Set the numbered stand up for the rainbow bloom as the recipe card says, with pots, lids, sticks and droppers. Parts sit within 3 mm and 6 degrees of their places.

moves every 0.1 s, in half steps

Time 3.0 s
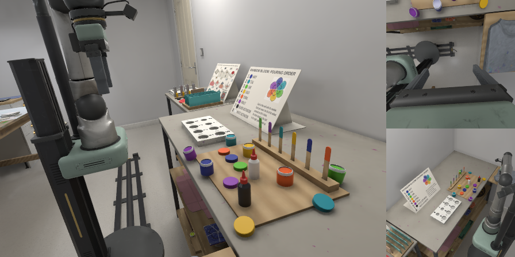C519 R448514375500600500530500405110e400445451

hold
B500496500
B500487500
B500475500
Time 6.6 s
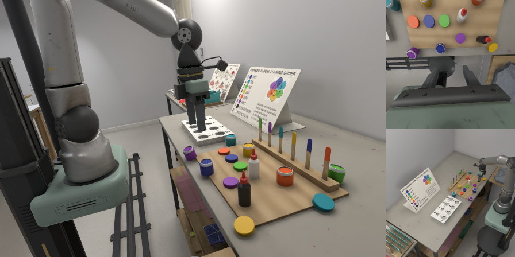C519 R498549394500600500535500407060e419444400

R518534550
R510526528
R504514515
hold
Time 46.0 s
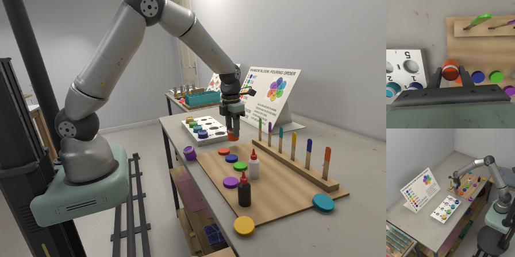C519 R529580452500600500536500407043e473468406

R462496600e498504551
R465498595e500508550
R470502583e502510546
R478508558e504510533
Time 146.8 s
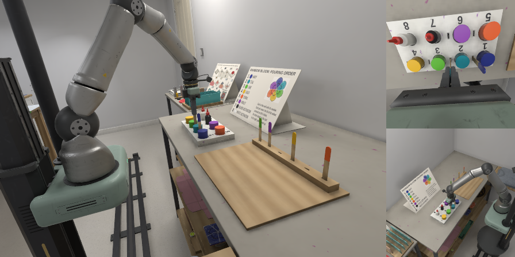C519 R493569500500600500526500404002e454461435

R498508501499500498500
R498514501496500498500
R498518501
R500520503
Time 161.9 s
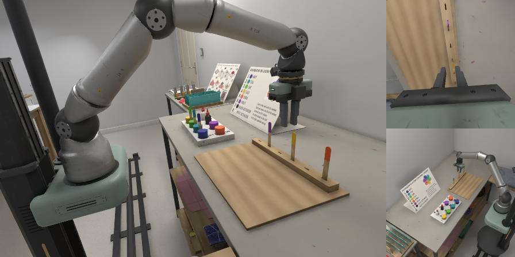C519 R567560405500600500596500527023e481477388

R519516476502490499500
R507508489500496500500
hold
R500500500
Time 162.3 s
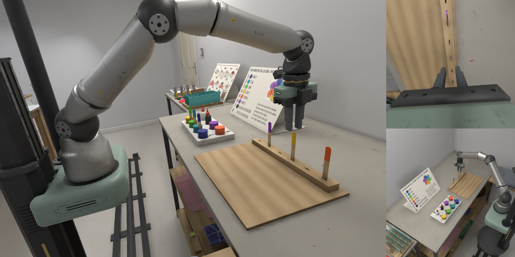C519 R569562403500600500596500529023e483480387

hold
hold
hold
R500518500
R500538500
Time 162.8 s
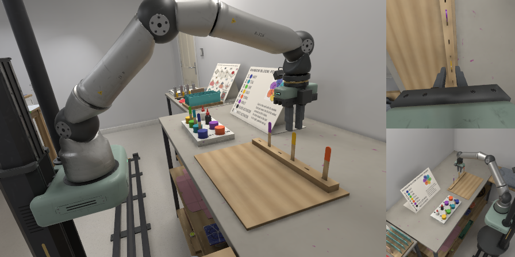C519 R569563403500600500596500529023e483480387

R501548502
R501544502
R500536500
R499526498
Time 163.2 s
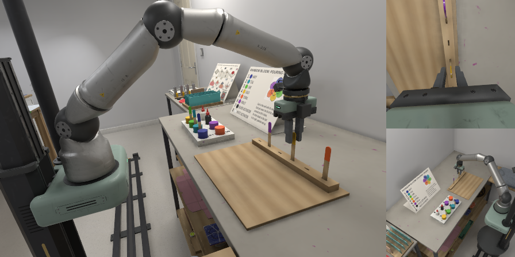C519 R569573403500600500596500529023e486483386

R500518500
R502512499
R502506499
hold
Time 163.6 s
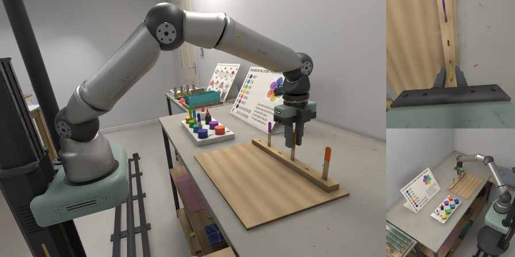C519 R569575403500600500596500529023e486484386

R500500500500500500477
hold
hold
hold
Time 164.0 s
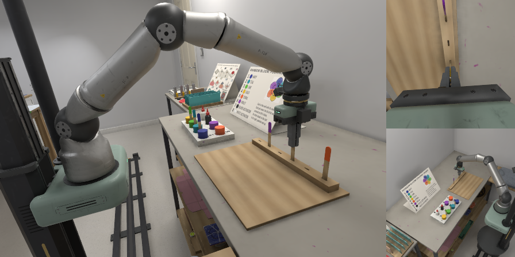C519 R569575403500600500596500529002e486484386

hold
hold
hold
R500472500
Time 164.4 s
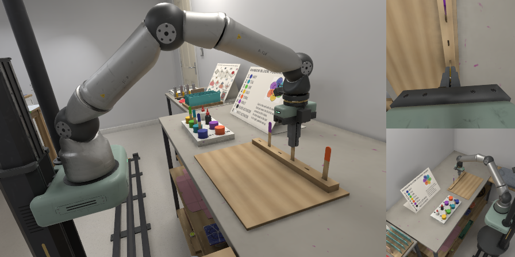C519 R569575403500600500596500529002e486484386

R497444505
R481430527500508500500
R466434552500518500500
R453448574500526500500
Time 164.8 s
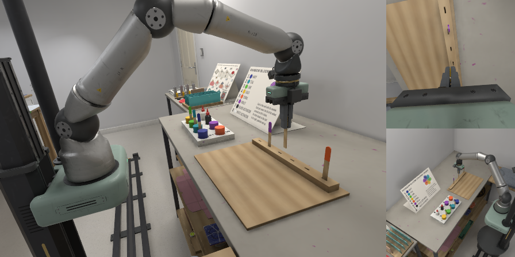C519 R564560411501600500598499520002e481476389

R445466583500530500500
R441478589498530501500
R440480590501530502500e467468536
R441480591501530502500e469470534
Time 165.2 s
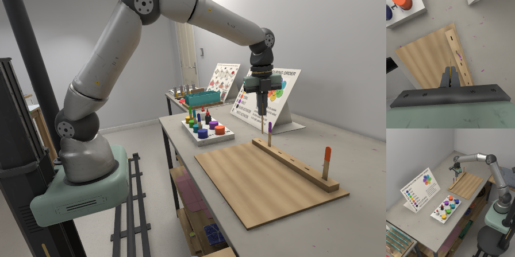C519 R551555431500600500600500497002e473467398

R441480589500530500500e468472537
R440480590500530500500
R441480589501530502500
R441480589501532502500
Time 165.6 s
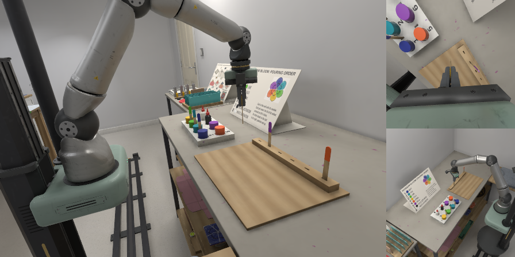C519 R539551451500600500597500474002e465462407

R441480589500532500500
R441478591500530500500
R443480590500530500500
R441482589501530502500
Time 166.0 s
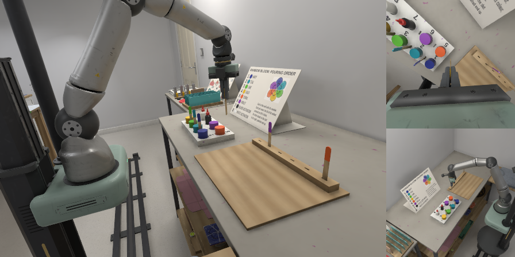C519 R526546471501600500588499452002e459459416

R440480590501530502500
R440480590500530500500
R440480590500532500500
R441482589500532500500
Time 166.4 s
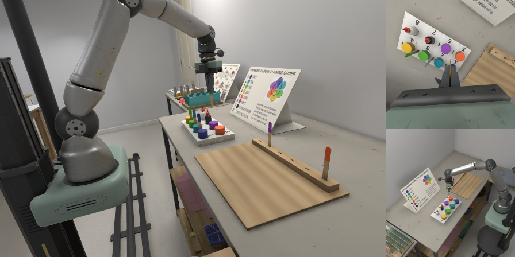C519 R513542491500600500574500432002e455458425

R443484590500530500500
R441490591501530502500
R441496591501532502500
R440504590500532500500
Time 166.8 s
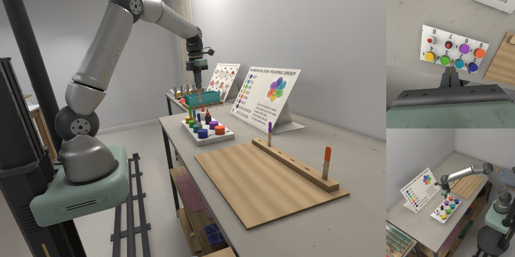C519 R500540511500600500555500417002e453461435

R440512590502530499500
R443526587502530499500
R446540582500528500500
R453560574500524500500
